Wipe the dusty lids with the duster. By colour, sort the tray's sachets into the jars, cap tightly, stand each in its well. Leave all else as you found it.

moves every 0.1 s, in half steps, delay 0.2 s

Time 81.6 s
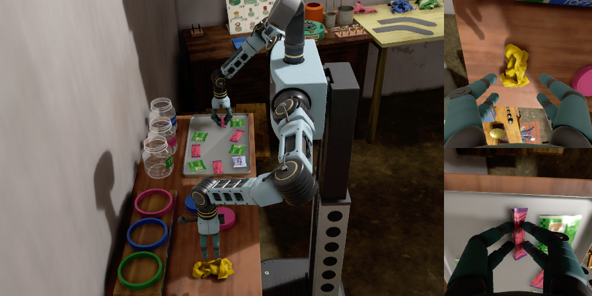C535 R481809740500600500600500502010t519487630i519513630m481514630r481486630e537702744 L473785523500600500497500600066t519541631i519459631m481459631r481541631e533696490

R497470497i500489496
R487450490503500500500
R469434476507500499500t500506498
R451426461513500500500
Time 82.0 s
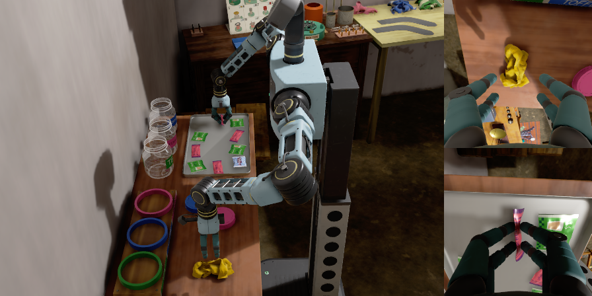C535 R481806740500600500600500502005t519490630i519511630m481511630r481491629e538701744 L473785523500600499497501600066t519541631i519459631m481459631r481541631e533695490

R432424448516500500500i500489495
R420426440518500500500
R415426438520500502500e443524488
R414426437520500502500
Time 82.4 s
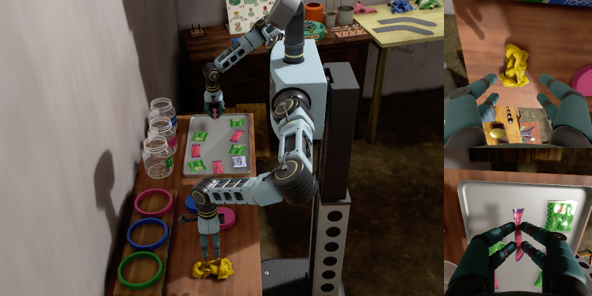C535 R470792732500600509600500502005t519490630i519511630m481512631r481491629e535701744 L473785523500600499496501600066t519541631i519459631m481459631r481541631e533695490

R413424435520500502500
R414426434520500502500
R414426434520500502500
R414426434520500502500
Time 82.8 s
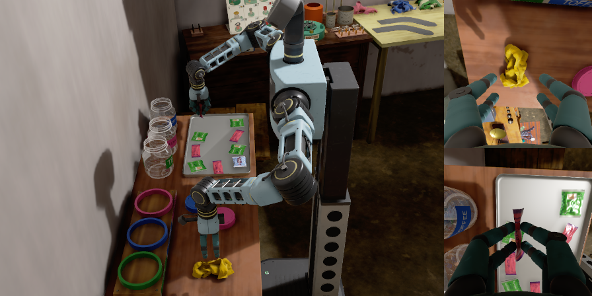C535 R457781723500598519600500502005t519490630i519511630m481512631r481491629e526704741 L473785523500600499497501600066t519541631i519459631m481459631r481541631e533695490

R412432434520500499500
R410442432521500500500m500488495
R408456429520500502500
R402472426520500502500
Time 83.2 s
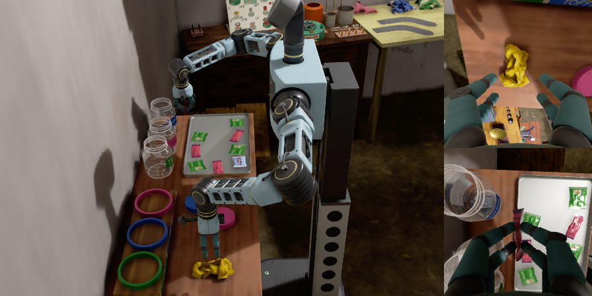C535 R439768710500595532600499502005t519490630i519511630m481511631r481491629e506709731 L473785523500600499497501600066t519541631i519459631m481459631r481541631e533695490

R406488428520500502500
R414502434517500501500
R434518451513500502500
R458534470508498503500
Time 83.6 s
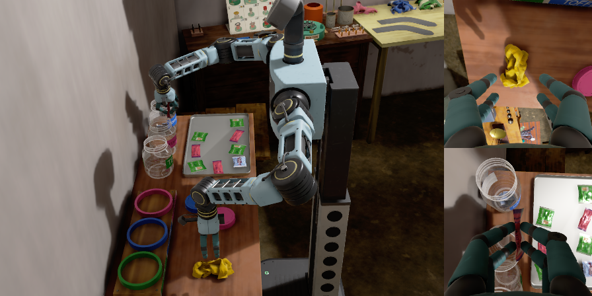C535 R424765700500591541600499502005t519490630i519511630m481511630r481491630e492710718 L473785523500600499497501600066t519541631i519459631m481459631r481541631e533695490

R481540487
R496536498
R501526502
hold
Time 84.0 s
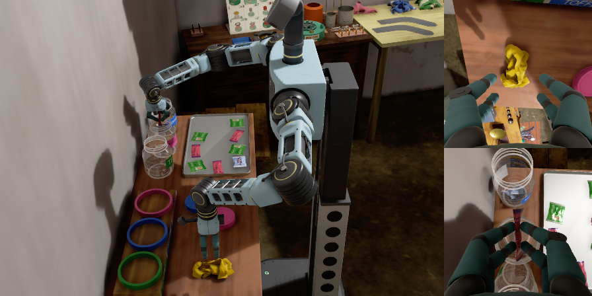C535 R417770694500589546600499502005t519490630i519511630m481511630r481491630e485711706 L473785523500600500497500600066t519541631i519459631m481459631r481541631e533695490

R501506502500500500500
hold
R503500500
hold
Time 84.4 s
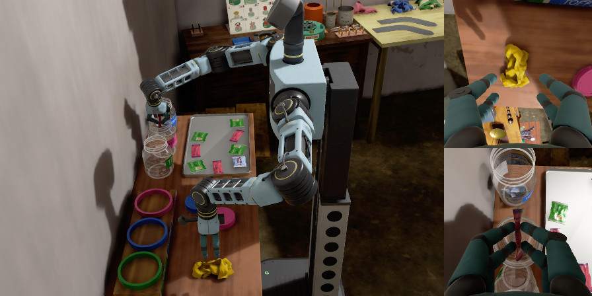C535 R417772694499589546600500502005t519490630i519511630m481511630r481491630e485712705 L473785523500600500497500600066t519541631i519459631m481459631r481541631e533695490

hold
hold
R504498505
hold
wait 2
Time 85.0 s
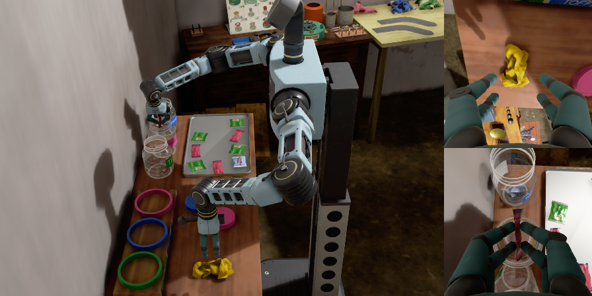C535 R417772694499589546600500502005t519490630i519511630m481511630r481491630e484712705 L473785523500600500497500600066t519541631i519459631m481459631r481541631e533695490

Rm500489495
Rt500502499i500494497m500494497r500504498
Rt500494501i500503500m500503500r500495501
Rt500489501i500510500m500509500r500489501
Rt500490501i500510501m500509500r500489501
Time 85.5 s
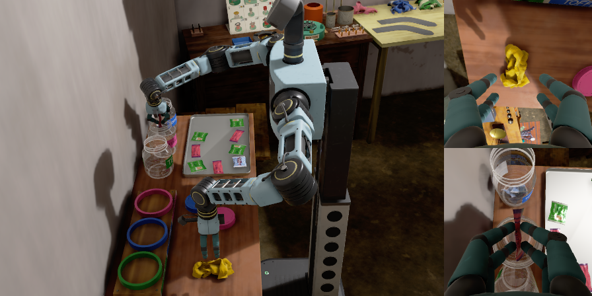C535 R417772694499589546600500502006t519489630i519511630m481512631r481490630e485712705 L473785523500600500497500600066t519541631i519459631m481459631r481541631e533695490

Rt500492500i500509500m500508500r500490500
Rt500497500i500504500m500504500r500496500
Ri500501500m500501500
R504498502t500501500
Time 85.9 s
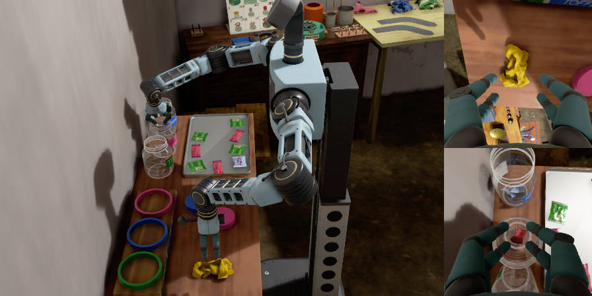C535 R417772694499589546600500502028t519478631i519522631m481521631r481478631e485712705 L473785523500600500497500600066t519541631i519459631m481459631r481541631e533695490

R504486502r500501500
R509472498
R524460488496500501500
R543460474490498501500
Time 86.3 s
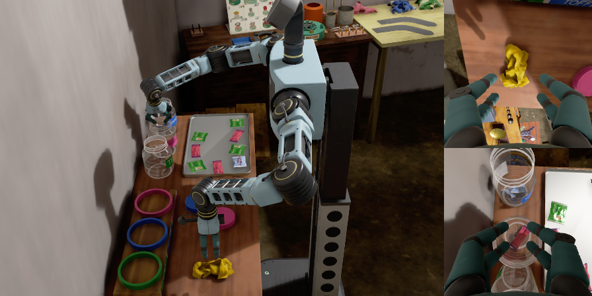C535 R417771694499589546600500502028t519478631i519522631m481522631r481478631e485712705 L473785523500600500497500600066t519541631i519459631m481459631r481541631e533695490

R569476457486498499500
R587498444480498498500
R599522437479496497500
R602538434476496497500e537522537
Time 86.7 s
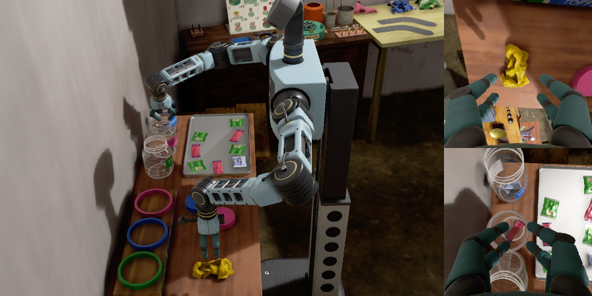C535 R425766689498591541600501503027t519478631i519522631m481522631r481478631e487711711 L473785523500600500497500600066t519541631i519459631m481459631r481541631e533695490

R604550434476496497500
R603554433475498495500
R603558433475496495500
R602558434475496495500
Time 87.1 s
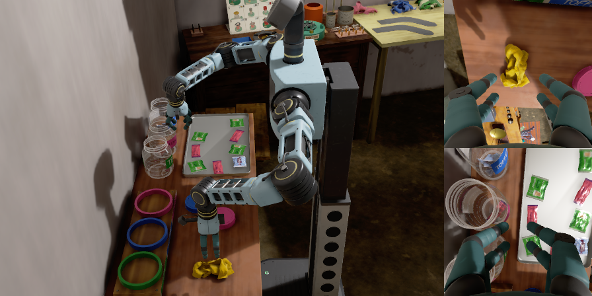C535 R442772677498596528600501506027t519478631i519522631m481522631r481478631e494715718 L473785523500600500496500600066t519541631i519459631m481459631r481541631e533695490

R603558436476496497500
R602558434476496497500
R600556435476498497500
R593552439476498497500
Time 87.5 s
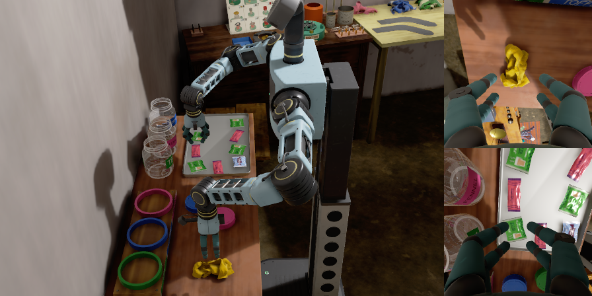C535 R459782666499599515600500508027t519478631i519522631m481522631r481478631e500720721 L473785523500600500496500600066t519541631i519459631m481459631r481541631e533695490

R576542451480498498500
R555530466486498499500
R533516483492498499500
hold
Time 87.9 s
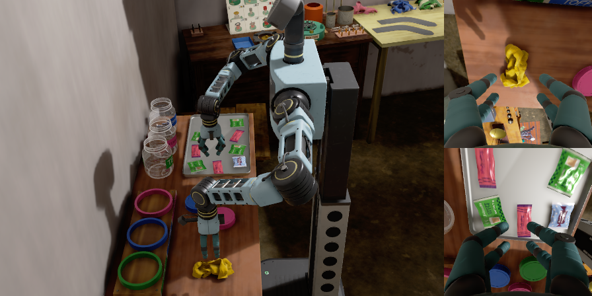C535 R473791655500600503600500510027t519478631i519522631m481522631r481478631e505725722 L473785523500600500496500600066t519541631i519459631m481459631r481541631e533695490

R507502499
hold
hold
R502528506t500494500i500506500m500506500r500494500
R506556510
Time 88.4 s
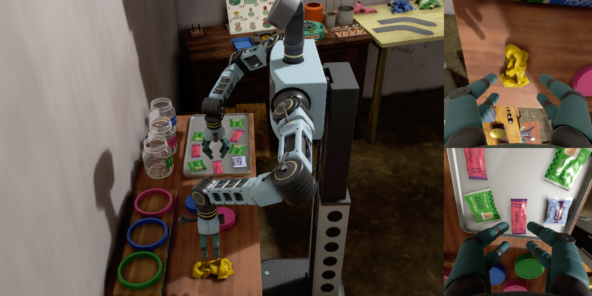C535 R476792654500600500599500510027t519478631i519522631m481522631r481478631e507727723 L473785523500600500497500600066t519541631i519459631m481459631r481541631e533695490

R508574512
R506572510
R504562507
R503548503
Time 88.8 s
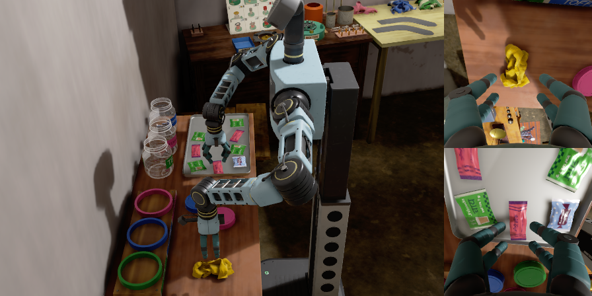C535 R476800655500600500599500510038t519473631i519527631m481527631r481473631e508729722 L473785523500600500497500600066t519541631i519459631m481459631r481541631e533695490

R503530503
hold
hold
hold
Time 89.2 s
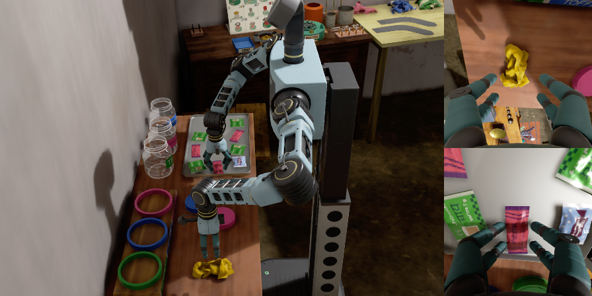C535 R477809655500600500599500510039t519472631i519528631m481528631r481473631e509732721 L473785523500600500496500600066t519541631i519459631m481459631r481541631e533695490

R501502502t500506500i500495500m500495500r500505500
Rt500512500i500489500m500489500r500511500
Ri500489500
Rt500512500i500488500m500489500r500511500
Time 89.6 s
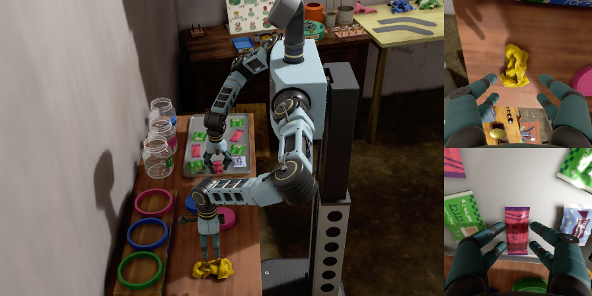C535 R477809655500600500599500510035t519475631i519526631m481526631r481474631e510732721 L473785523500600500497500600066t519541631i519459631m481459631r481541631e533695490

Rt500505500i500489500m500489500r500511500
Rt500505500i500494500m500495500r500505500
Rt500505500i500494500m500494500r500505500
Rt500503499i500496499m500497499r500503499
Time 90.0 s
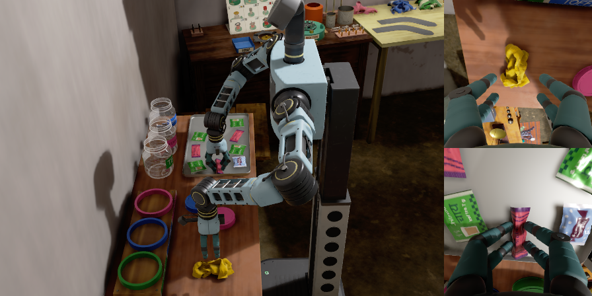C535 R477809655500600500599500510015t519485631i519516632m481516631r481485631e510732721 L473785523500600500497500600066t519541631i519459631m481459631r481541631e533695490

Rt500506498i500490497m500491497r500509497
Rt500509496i500485494m500486494r500514494
R501502502t500509496i500484494m500485494r500515494
R501492502
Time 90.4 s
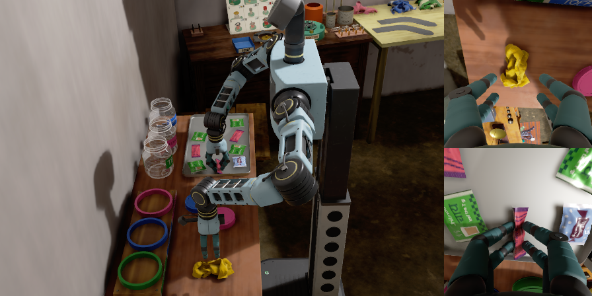C535 R477809655500600500599500510009t519488631i519514631m481513631r481487631e509732721 L473785523500600500497500600066t519541631i519459631m481459631r481541631e533695490

R500478503
R491458508501500502500
R477440517506500500500
R455430531511500501500r500510496
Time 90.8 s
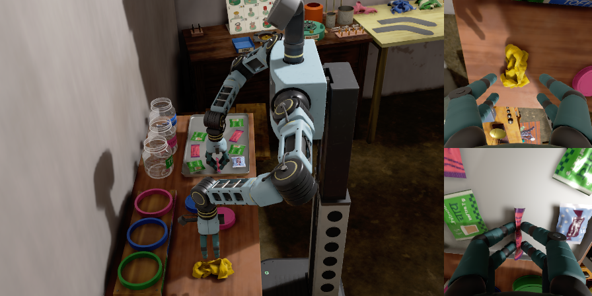C535 R476807656500600500599500510004t519491630i519511631m481511630r481491630e509731721 L473785523500600500497500600066t519541631i519459631m481459631r481541631e533695490

R434426543517500501500
R419426553520500502500
R412426560520500502500
R409424560521500503500
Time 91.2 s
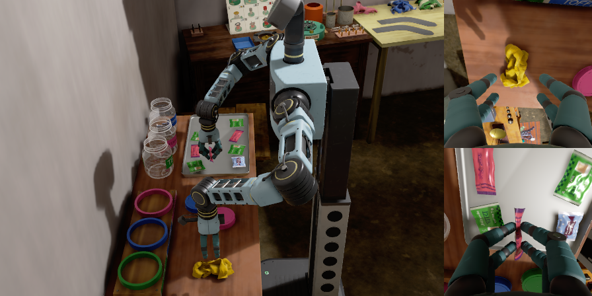C535 R468795661499600507599500510004t519491630i519511631m481511630r481491630e507727722 L473785523500600500496500600066t519541631i519459631m481459631r481541631e533695490

R409424560523500502500
R409424560524500503500
R410426561524500503500
R409426560524500503500
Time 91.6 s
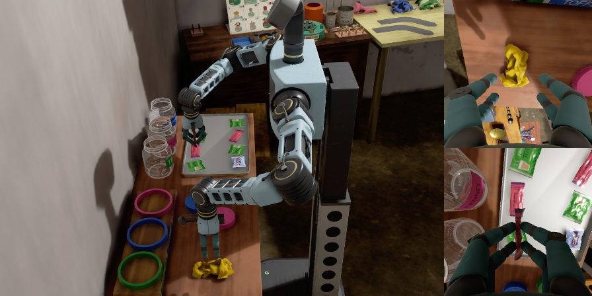C535 R450781673498598521599499510004t519491630i519511631m481511630r481491630e499719720 L473785523500600500497500600066t519541631i519459631m481459631r481541631e533695490

R407428561523500502500
R406438562521500503500
R404450564522500505500
R410472561522500505500
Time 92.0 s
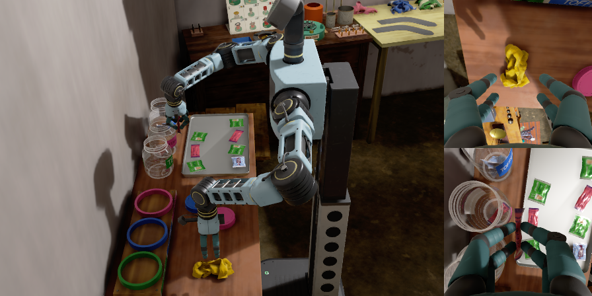C535 R435770682498595532599499510004t519491630i519511631m481511630r481491630e494715717 L473785523500600500497500600066t519541631i519459631m481459631r481541631e533695490

R419492556520500504500
R443518541
R467534526508500503500
R486538512
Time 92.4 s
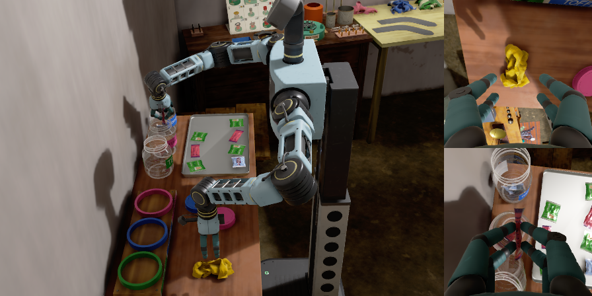C535 R420766692497590543600499509004t519491630i519511631m481511630r481491630e487710710 L473785523500600499497501600066t519541631i519459631m481459631r481541631e533695490

R497532505
R503520503
hold
hold
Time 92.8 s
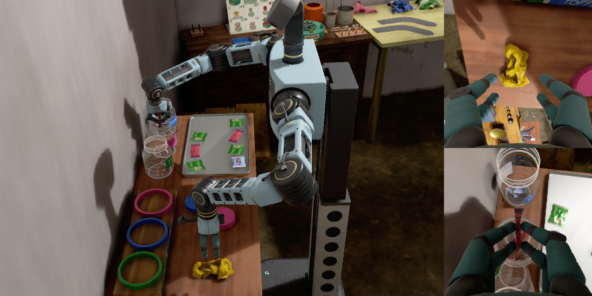C535 R417771694496589545600500509004t519491630i519511631m481511630r481491630e485712707 L473785523500600500497500600066t519541631i519459631m481459631r481541631e533695490

hold
R501500502
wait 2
Rt500504499i500490496m500490496r500508497
Rt500498500i500498498m500498498r500500499
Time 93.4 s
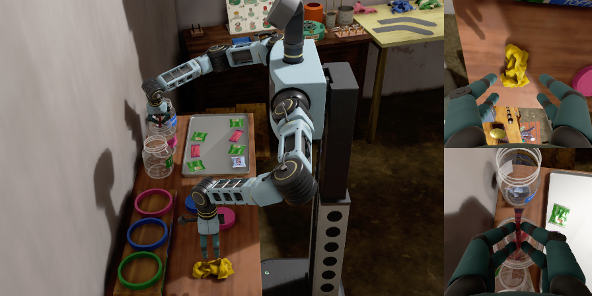C535 R417772694496589545600500510004t519491630i519511631m481511630r481491630e485712707 L473785523500600500497500600066t519541631i519459631m481459631r481541631e533695490

Rt500491501i500507500m500507500r500491501
Rt500489501i500510500m500509500r500488501
Rt500490501i500509500m500509500r500489501
hold
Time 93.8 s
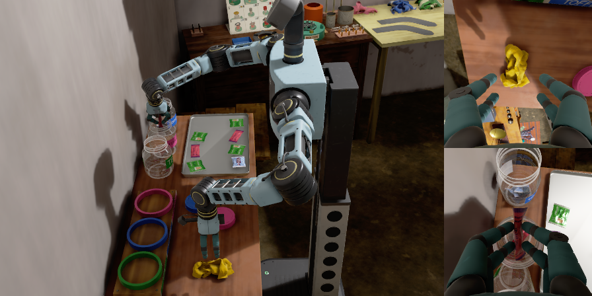C535 R417772694496589545600500510018t519483631i519517631m481517631r481484631e485712707 L473785523500600500497500600066t519541631i519459631m481459631r481541631e533695490

Rt500498500i500502500m500502500r500498500
Rt500501500
R504492502
R504480502t500501500
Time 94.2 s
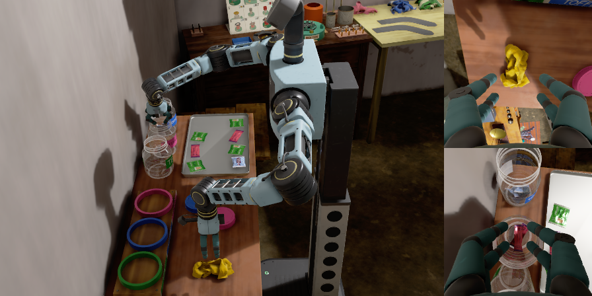C535 R417772694496589545600500510028t519477631i519522631m481522631r481478631e485712707 L473785523500600500497500600066t519541631i519459631m481459631r481541631e533695490

R512468492497498500500
R526458481493496498500
R544466465487494498500
R562484447482492497500
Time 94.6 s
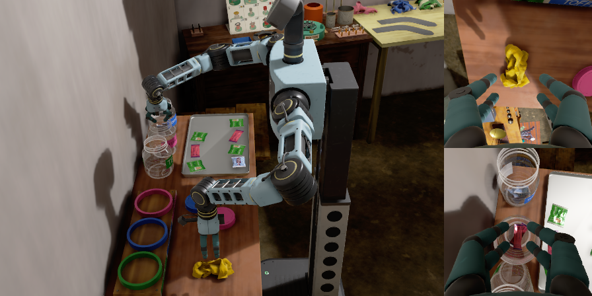C535 R418769693495589545599500510027t519479631i519522631m481522631r481478631e486711708 L473785523500600500497500600066t519541631i519459631m481459631r481541631e533695490

R574510436476490497500
R581534431474488494500
R581552431472488492500
R579564432472488492500
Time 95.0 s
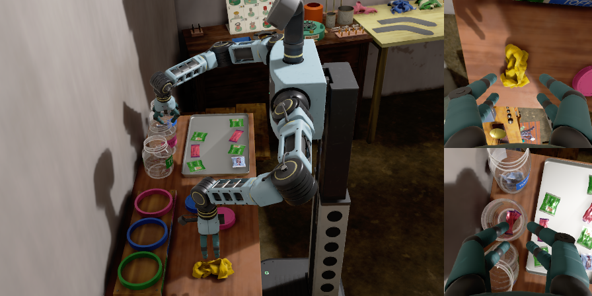C535 R428767684494594535599500515027t519479631i519522631m481522631r481478631e489712713 L473785523500600500496500600066t519541631i519459631m481459631r481541631e533695490

R577570434471488493500
R577572434471488493500
R576572435471488493500
R573570438472490492500
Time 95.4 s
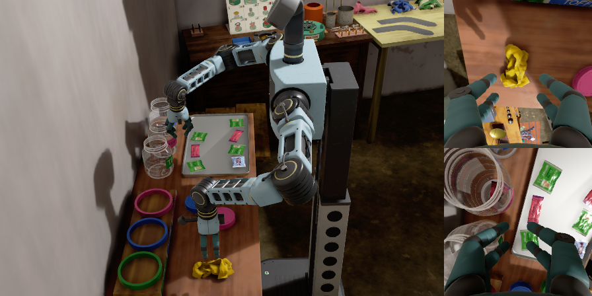C535 R441778672496598519597500523027t519479631i519522631m481522631r481478631e495717717 L473785523500600500496500600066t519541631i519459631m481459631r481541631e533695490

R564560445476490494500
R549546458482492494500e513518502
R532528473487496498500
R516514489493498498500
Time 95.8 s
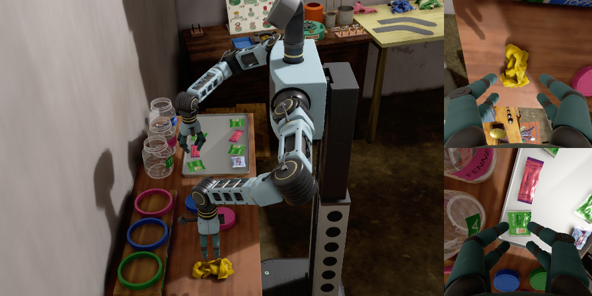C535 R453790660499600503595500530027t519479631i519522631m481522631r481478631e500724719 L473785523500600500497500600066t519541631i519459631m481459631r481541631e533695490

hold
hold
hold
hold
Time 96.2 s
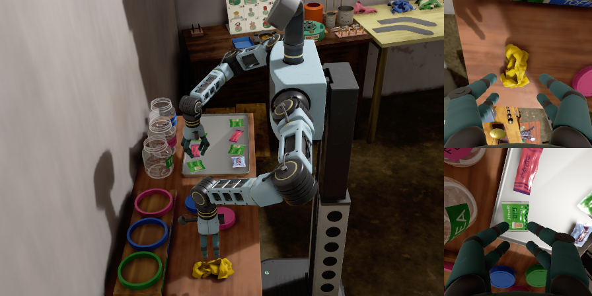C535 R455792659500600500595500531027t519479631i519522631m481522631r481478631e500724719 L473785523500600500497500600066t519541631i519459631m481459631r481541631e533695490

R500528506500502500500t500489500i500511500m500511500r500490500
R495556510500504500500
R495574512500506500500i500509500
R496572511m500504500
R501562507
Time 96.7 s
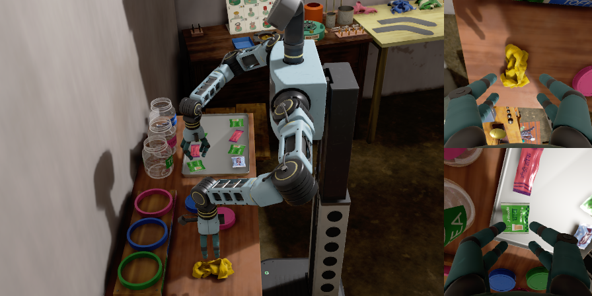C535 R455796659501600500595499530041t519471631i519528631m481528631r481472631e501726718 L473785523500600500497500600066t519541631i519459631m481459631r481541631e533695490

R501548504
R503530503
hold
hold
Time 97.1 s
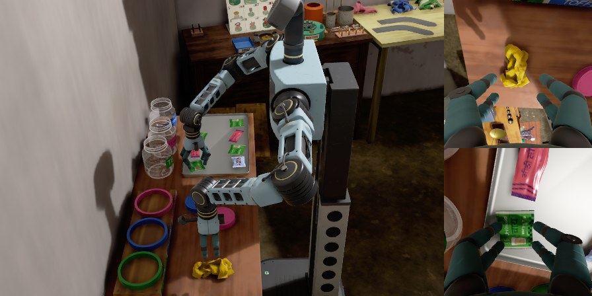C535 R454808660501600500596499528048t519468631i519532631m481532631r481468631e501730715 L473785523500600500497500600066t519541631i519459631m481459631r481541631e533695490

hold
Rt500506500i500494500m500494500r500506500
Rt500512500i500488500m500488500r500512500
Rt500512500
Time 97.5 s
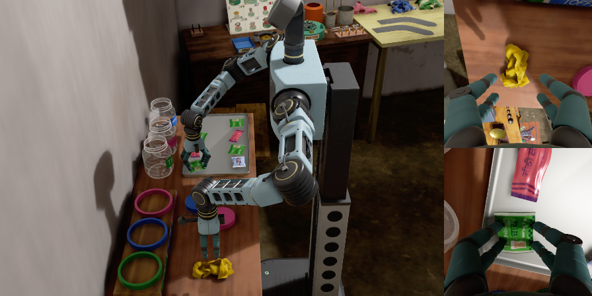C535 R454809660500600500596500528048t519468631i519532631m481532631r481468631e502730715 L473785523500600500496500600066t519541631i519459631m481459631r481541631e533695490

Rt500512500i500488500m500488500r500512500
Rt500512500i500488500m500488500r500512500
Rt500511500i500488500m500489500r500512500
Rt500503499i500495499m500495499r500505499
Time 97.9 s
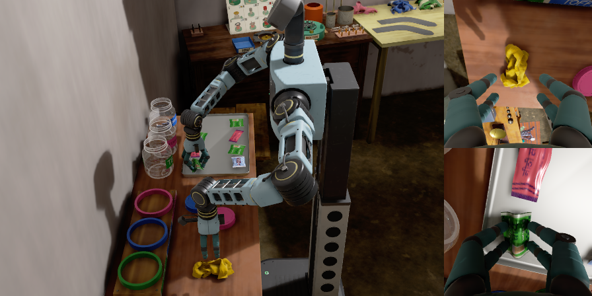C535 R454809660500600500596500528027t519479631i519522631m481521631r481478631e502730715 L473785523500600500497500600066t519541631i519459631m481459631r481541631e533696490

Rt500507497i500489496m500490496r500510496
R501502502t500508497i500487495m500487495r500512495
R501492502
R500478500m500492497
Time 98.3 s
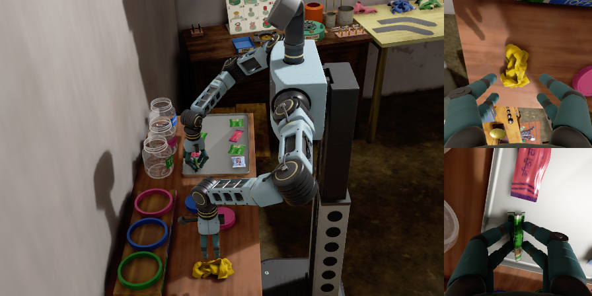C535 R454809660500600500596500528010t519487630i519513631m481513630r481487630e501730715 L473785523500600500497500600066t519541631i519459631m481459631r481541631e533696490

R497456500501500502500
R493434501505500503500m500492497
R483412499511500504500
R472396498517500504500
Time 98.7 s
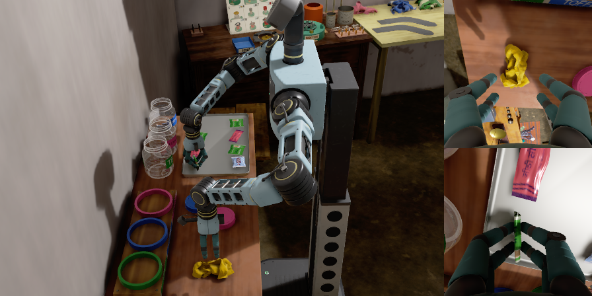C535 R454806660500600500596500528002t519491630i519509630m481509629r481491629e501729716 L473785523500600500497500600066t519541631i519459631m481459631r481541631e533695490

R465388496522500505500t500505498
R461384497525500508500
R458384497526500506500
R454386495526500506500
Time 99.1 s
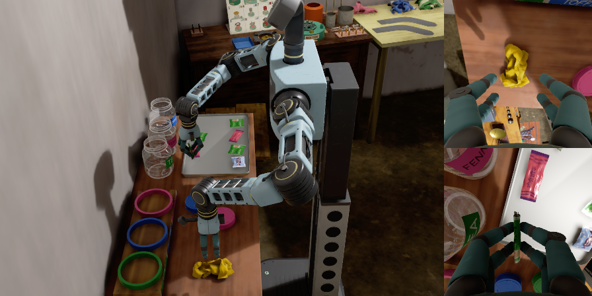C535 R449790660497600509596500528002t519491630i519509630m481509630r481491629e497724716 L473785523500600500496500600066t519541631i519459631m481459631r481541631e533695490

R442404494526500506500
R427424494525500508500
R407452493526500509500
R394476493526500509500
